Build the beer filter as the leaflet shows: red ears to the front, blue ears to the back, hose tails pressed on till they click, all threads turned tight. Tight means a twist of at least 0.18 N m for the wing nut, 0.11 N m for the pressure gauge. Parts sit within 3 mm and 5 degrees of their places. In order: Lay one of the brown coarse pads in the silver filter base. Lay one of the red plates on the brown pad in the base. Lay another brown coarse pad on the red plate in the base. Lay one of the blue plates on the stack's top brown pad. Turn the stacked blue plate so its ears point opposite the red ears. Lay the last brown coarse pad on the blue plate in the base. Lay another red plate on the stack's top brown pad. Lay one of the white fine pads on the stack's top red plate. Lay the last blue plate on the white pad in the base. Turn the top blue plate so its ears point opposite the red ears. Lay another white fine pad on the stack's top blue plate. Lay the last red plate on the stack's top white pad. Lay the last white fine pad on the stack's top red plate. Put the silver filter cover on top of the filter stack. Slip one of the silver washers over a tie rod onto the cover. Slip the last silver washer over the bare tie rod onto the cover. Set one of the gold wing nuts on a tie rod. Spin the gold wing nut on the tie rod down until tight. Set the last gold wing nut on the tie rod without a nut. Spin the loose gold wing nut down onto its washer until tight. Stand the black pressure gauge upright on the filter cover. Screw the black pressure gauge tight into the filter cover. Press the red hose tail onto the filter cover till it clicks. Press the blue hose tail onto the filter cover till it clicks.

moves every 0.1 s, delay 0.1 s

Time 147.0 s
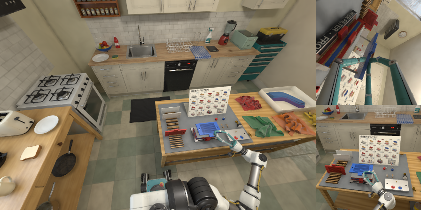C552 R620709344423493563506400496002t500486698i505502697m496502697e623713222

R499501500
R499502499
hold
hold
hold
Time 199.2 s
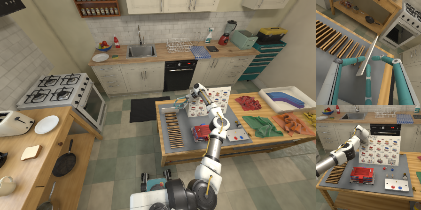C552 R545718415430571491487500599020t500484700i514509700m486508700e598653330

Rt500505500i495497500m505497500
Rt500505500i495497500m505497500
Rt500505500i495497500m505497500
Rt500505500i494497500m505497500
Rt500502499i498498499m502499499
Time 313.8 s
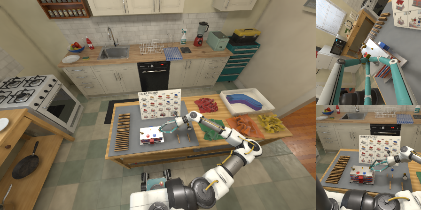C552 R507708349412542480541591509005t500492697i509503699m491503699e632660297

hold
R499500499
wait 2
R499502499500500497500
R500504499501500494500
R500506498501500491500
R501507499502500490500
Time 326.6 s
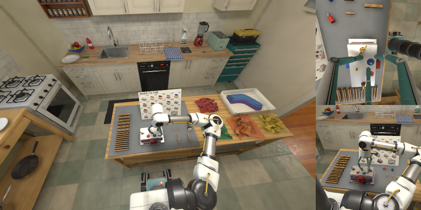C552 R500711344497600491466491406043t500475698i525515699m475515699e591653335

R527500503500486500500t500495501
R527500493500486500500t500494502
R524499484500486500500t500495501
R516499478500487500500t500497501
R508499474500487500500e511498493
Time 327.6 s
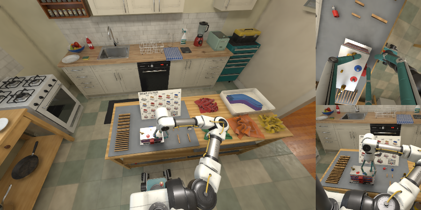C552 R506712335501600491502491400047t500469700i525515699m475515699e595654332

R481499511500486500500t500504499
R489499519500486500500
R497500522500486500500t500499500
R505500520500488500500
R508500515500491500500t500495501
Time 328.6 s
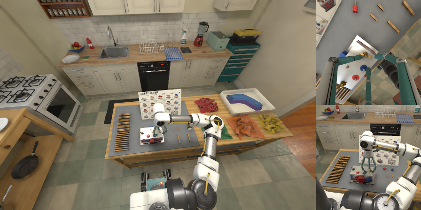C552 R505712344503600491526490404046t500470699i525515699m475515699e591655335

Rt500496501
R500499500501500500500t500500501i498499500m502498500
R500500500502496501500t500504500i496498500m504497500
R500500501503492501500t500505500
R500501501505486502500t500505500i496498500m504498500
R499502502506484502500t500505500i496498500m503498500
R498502502506492502500t500510497i487492496m514492496
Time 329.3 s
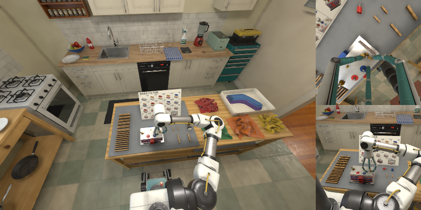C552 R505713345501600495537495407033t500477700i520512699m480512699e593656334

R497502502505504501500t500502500i499499500m501499500
R497501502503524500500m499501501e502497499
R496500502502541500500t500496502i503502502
R496499503501553500500t500497501
R497499504500559500500t500497501i500501501
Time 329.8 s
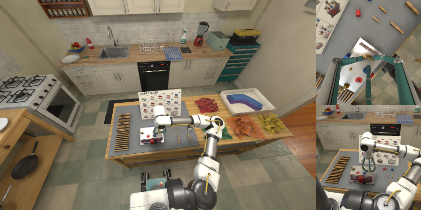C552 R504713346500600500508500400029t500480699i520511700m482510700e593655334

R498499505500560500500i499501500
R499499505500560500500
R500500505500560500500i498500500e504495498
R501500504500560500500t500497501
R502500504500561500500i496500499
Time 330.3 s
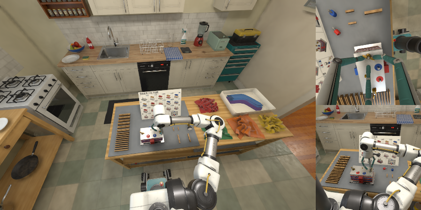C552 R503713349500600500435500424030t500480700i522511701m482511700e593654334

R503500503500562500500t500496501
R504500502500562500500t500496500i495500498
R505500501500562500500i494501498
R505500500499562500500t500495500i493501498e505497497
R505499499499562500500t500495501i492501499e507494496
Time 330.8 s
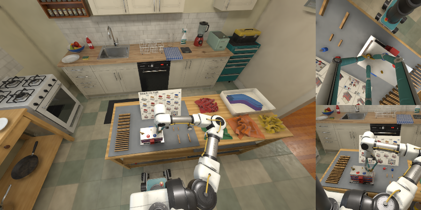C552 R505713350499600500400500495031t500480699i523511700m482511700e594653333

R505499498499561500500i490501499
R505499496499559500500i489501498
R504499495500554500500t500494502i487501498
R503499495500546500500i487501498
R501499495500532500500i485502498
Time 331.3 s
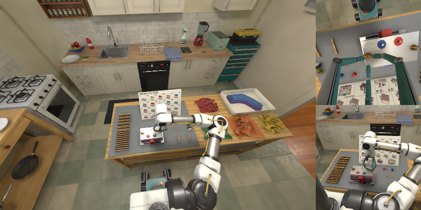C552 R506714351499600500423499564032t500481699i526509701m482511700e595651331

Rt500492502i482502497
Rt500492501i480503496
R496500495499504500500t500491501i478503495
Ri477503495
Rt500490502i476503495
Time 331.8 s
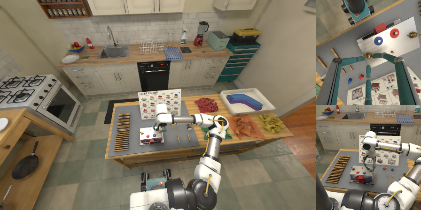C552 R506714351499600500434499575032t500480699i525509700m482511700e595651331

Ri475504495
Ri475504494
R497499496500500500500t500490502i474504494
R497499496500496500500i473504493
R497499496500491500500t500490502i473504493
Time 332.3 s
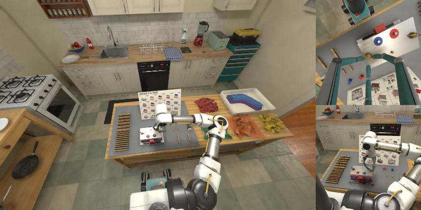C552 R506714351499600500433499574031t500480699i523510700m482511700e595651332

R496495496500485500500i473504493
R497489497500481500500t500486502i476505493m497502500
R503481499500485500500t500481502i481507494m493504500
R513475502500494500500t500481501i484506494
R531477507500506500500t500493500i487504495
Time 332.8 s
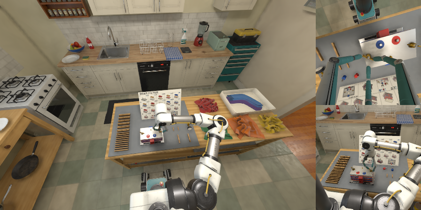C552 R507710351500600500420499560043t500462701i505519695m476514700e596650332

R547487510500516500500t500507499i511498503e539493475
R560496513500523500500t500511499i519496505
R567503514500526500500i518496504
R568510514500527500500i510498502
R568515514500527499500
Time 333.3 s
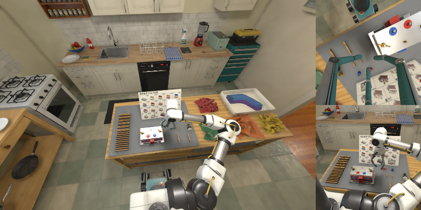C552 R529708357499600500439499579043t500471700i523514699m475515700e612649321

R567519514500527499500
R566521513500527499500
R566525513500526499500
R565529513500526500500
R564532514500526499500
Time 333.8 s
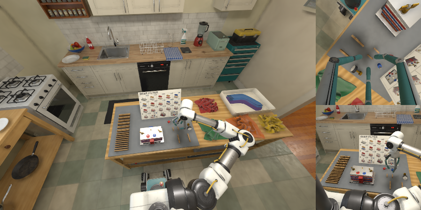C552 R554717363499600500470500596044t500471700i524514700m475515700e626655307

R562534513500525499500e523509467
R554533511500522499500
R545529509501518499500
R530520506501512500500
R518512503501507500500
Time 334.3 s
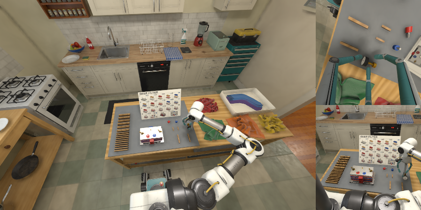C552 R574729368500600500498500600044t500471700i524514700m475515700e633657297

hold
hold
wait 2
R500502499500499500500
R501506499500498500500
R503512498500496499500
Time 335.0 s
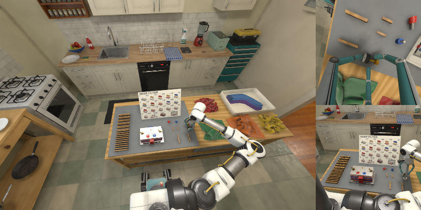C552 R577731368499600500501500600044t500471700i524514700m475515700e633658295

R504517498500494499500
R504519498
R503518498500496500500
R501514498
R500508499
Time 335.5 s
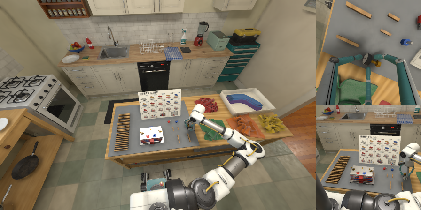C552 R578738368500600500495500600044t500471700i524514700m475515700e634660295

R500503499
hold
hold
R499499499t500504500i497499500m503498500
Rt500509500i492496500m508495500
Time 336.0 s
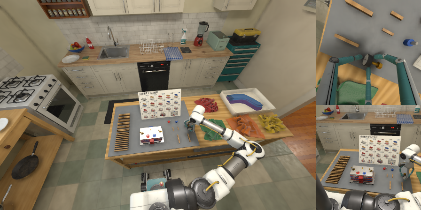C552 R578739368500600500494500600043t500472700i524514700m476514700e634660295

Rt500513500i489494500m511494500
Rt500512500i489494500m511494500
Rt500504498i495497498m505497498
Rt500510496i488492495m512492495
Rt500518493i480487490m521487490
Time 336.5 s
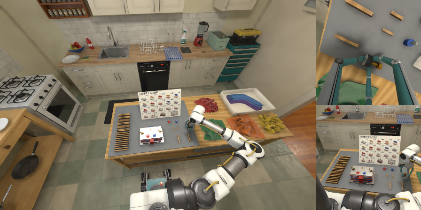C552 R578739368500600500494500600018t500483699i512509698m488508699e634660295

Rt500520493i478486490m522486490
Rt500521492i480485490
Rm519486491
hold
Rt500520493m519485491
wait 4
R499498499
R499497499
Ri481484491m518484491
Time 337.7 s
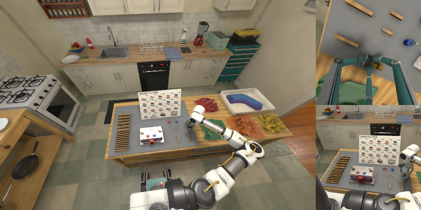C552 R578739368500600500494500600013t500484698i509508698m491508698e634660295

hold
hold
hold
R499496499
R498493499
R495484500499502500500i482483491
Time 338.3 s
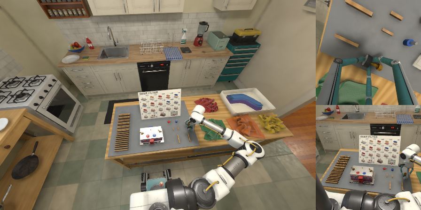C552 R578739368500600500494500600013t500484698i509508698m491507698e634660295

R490475500496505500500
R478465503491511501500
R465459505485518502500e475487539
R453457506479524503500
R445456507475528504500
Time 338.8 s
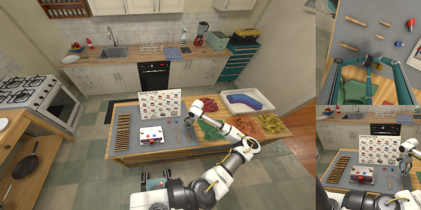C552 R570727369497599487510513599013t500484698i509508698m491507698e627657305

R440458506473532507500
R437460504472534510500m517483491
R436464501472536513500
R436467498473536516500
R437471495475536519500e493504506
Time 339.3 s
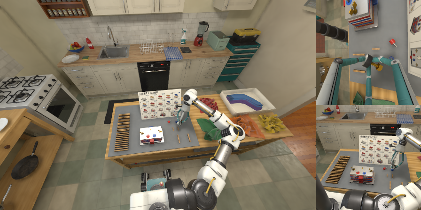C552 R545712368473587459546550574013t500484699i509507698m491507698e613654319

R438475491477537522500i483482491e505508496
R437478487479538525500e520513481
R436482482480539527500e530519470
R435487477483539530500e537522460
R435491473486539532500e540522453
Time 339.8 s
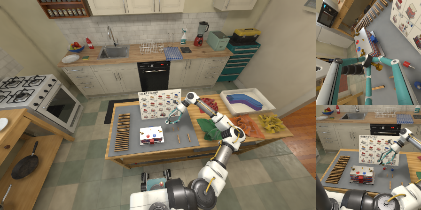C552 R517703363428558462551581529013t500484699i509507698m491507697e620659314

R434496469490539533500
R434501466492539533500
R439505466495537531500e526530456
R447507469498532527500e516536466
R463506477500524519500i483482491m516483492e509534475
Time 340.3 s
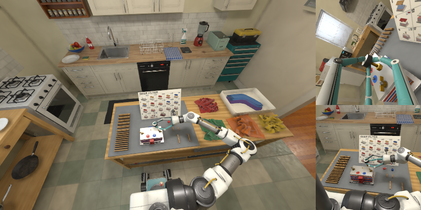C552 R491700354402519500519598500013t500484699i509507698m491507697e631668298

R478504485500515511500
R490501493
hold
R497499498501501501500
hold
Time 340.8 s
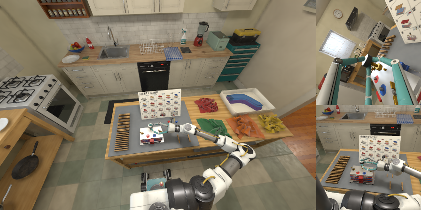C552 R486701352401509513509600498013t500483699i509507698m491506698e632674295

hold
hold
R498501498
R498504498501500501500
R497506497e499515495
R497508497t500522492i484482491m515483491
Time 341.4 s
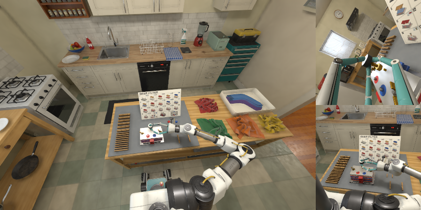C552 R486701352401508514508600499013t500483699i509507698m491506698e632676294

R497506498501500501500
R497505498
R498503499e499512495
R499502499e500511494
R499502499e500510494
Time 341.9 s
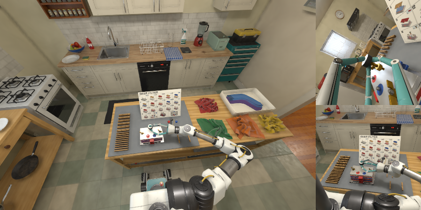C552 R485704351401507514507600500013t500483699i509506698m491506698e631680293

R499503498e500510494
R498504498e499510495
R498504499e499510495
R498503499
Ri485482491m514483492
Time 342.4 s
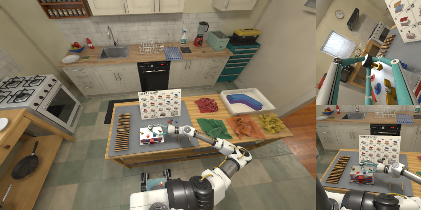C552 R485705351401507513507600500013t500483699i509506698m491506698e631683292

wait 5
R498498498
hold
hold
Rt500511496i492491496m507491496
Rt500499500i499500500m500500501
Ri501500500m499500500
Rt500499500i501500500m498500500
Rt500498500i502500500m498500500
Rt500497500i502500500m497500500
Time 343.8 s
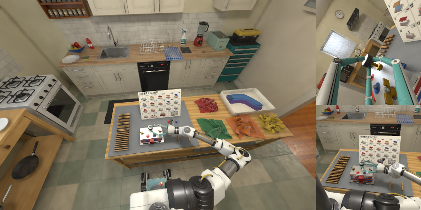C552 R485706351401507514507600500018t500481699i511508698m490508698e631684292

Rt500495500i507503500m491503500
Rt500497500i509503501m489504501
R498499499i509503501m491504501
Ri503501501m497501501
Rt500500501
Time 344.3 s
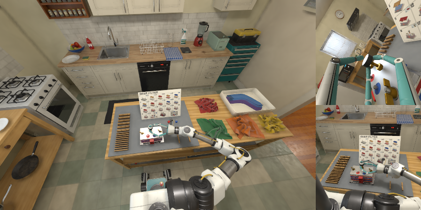C552 R485706351401507514507600500035t500476699i521512699m479512699e631684292

hold
R502498498m501500500
R508498498
R514497497
R519497496e510500480
R520497495e509503478
R518498495e508504479
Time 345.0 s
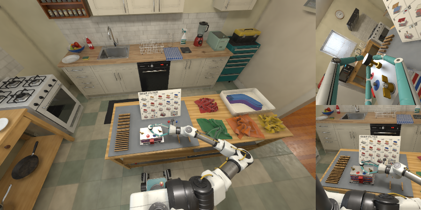C552 R489706351401507514507600500034t500476700i520512699m480512699e634683287

R514498496
hold
hold
hold
hold
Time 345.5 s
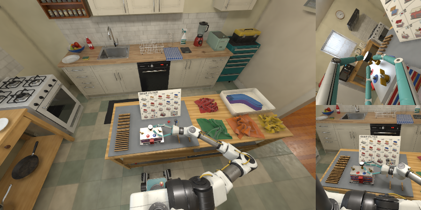C552 R494705350401507514507600500034t500476700i520512699m480512699e635684283

hold
hold
R499499499
R499500500
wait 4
R499494498t500495499i505503500m495503500
R499488499t500489499i510506500m490505500
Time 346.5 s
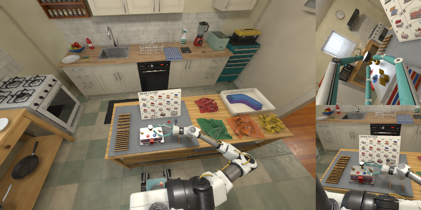C552 R494705350401507514507600500036t500475700i521512699m479512699e635684283

R499479499501497499500t500487500i511507500m489506500
R499472500501493497500
R498470502502484495500
R497473505502475491500
R496478507503465488500
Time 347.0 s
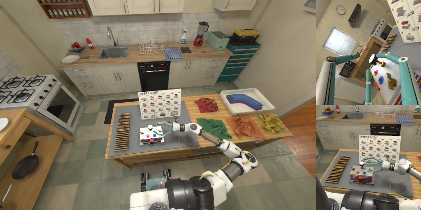C552 R494697350401511501511599503061t500463700i532519699m468518699e633682289

R494482509503459486500
R492485509504455485500
R491486507505452484500
R490488506508452485500
R489489504510452486500e410476576
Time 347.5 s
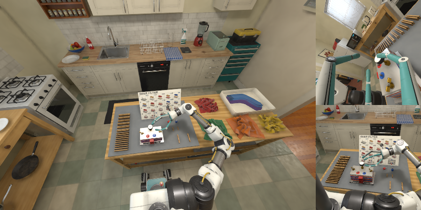C552 R493692350420530448523595519061t500463700i532519699m468518699e608685318

R488490503512452488500
R488491502513453489500
R489492501512458491500e422449543
R490493499511464493500e440429531
R492494499509470495500e450409522
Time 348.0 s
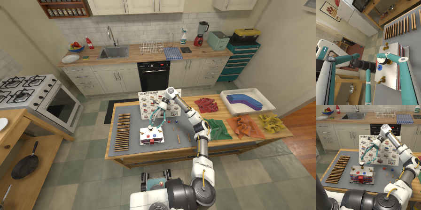C552 R492691349465548419515588546061t500463700i532519699m468518699e576670338

R493494499509472496500e449400512
R494495500510473498500e439398504
R494496500511472499500e429403494
R494496500512470500500e417410484
R493495499514465501500e410423476
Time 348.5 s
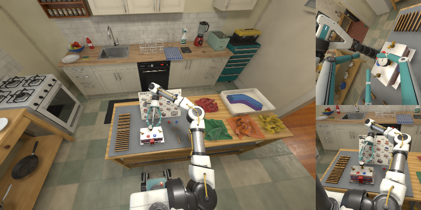C552 R491690349498558419496581558061t500463700i532519699m468518699e553632340

R492495498515460501500e420443474
R492495497516455503500e445464479
R492495495516453504500e469477485
R493497495514452507500e486481488
R493497494513453509500e494475486
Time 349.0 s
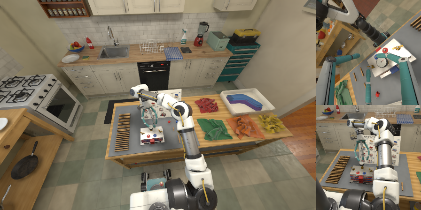C552 R492690350535574442458568560061t500463700i532519699m468518699e533615331

R493498494511453511500e501472485
R493498493510453512500e510471485
R494499493509452513500e518473487
R495500494508452515500e527477490
R496501494505452515500e534483494
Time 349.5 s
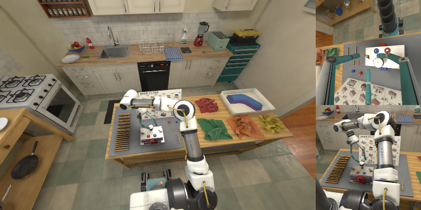C552 R491690351547586481418551528061t500463700i532519699m468518699e537603326

R497501494502453516500e541490498
R498502495500453516500e545497501
R498502496499454516500e550506505
R498503496497453516500e554516509
R498504497496453515500e554522511
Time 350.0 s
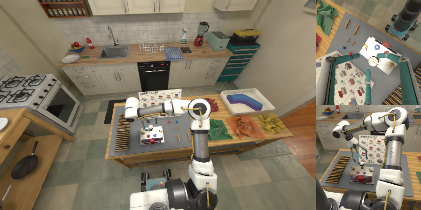C552 R489692351531595507410531471061t500463700i532519699m468518699e554602327

R499506498493453514500e550526511
R499507500491453513500e545529510
R498508500489453512500e539530509
R498508501489455511500
R498507501490459509500
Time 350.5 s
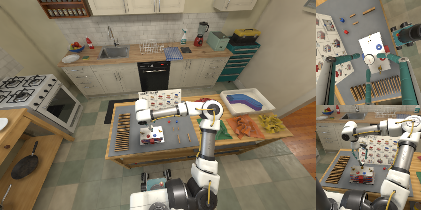C552 R487695351508599507441511420061t500463700i532519699m468518699e570612331

R498506501492465508500
R498504500494476505500
R498502500496486503500
hold
hold
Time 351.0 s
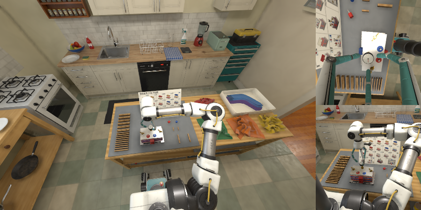C552 R486697351500600500469500405061t500463700i532519699m468518699e575619333

R499499498500499500500
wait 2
R499499499
R499500499
R499502499
R499505499
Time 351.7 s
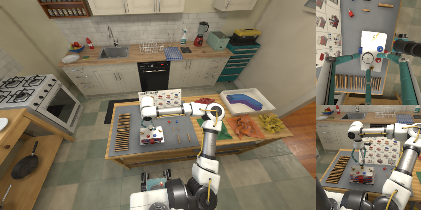C552 R486697351500600500470500405061t500463700i532519699m468518699e575620333

R500509499
R500512499
R500514499
R499513499
R499510499
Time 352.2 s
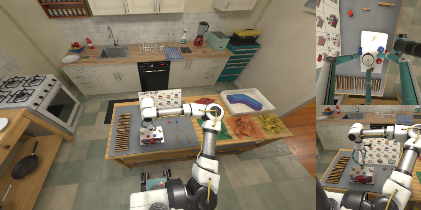C552 R486702351500600500470500405061t500463700i532519699m468518699e575622334

hold
hold
hold
Rt500501500i499499500m501500500
Rt500507500i495497500m505497500
Rt500512500i490494500m510494500
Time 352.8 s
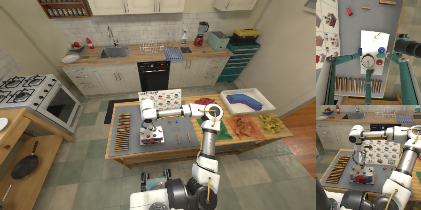C552 R486704351500600500470500405058t500465700i531518699m469518699e575623334

Rt500512500i490494500m510494500
Rt500503499i496497499m504498499
Rt500508497i491495497m509495497
R499499498t500514496i484491495m515491495
Rt500516495i481489494m518489494
hold
Rt500515496i483489494
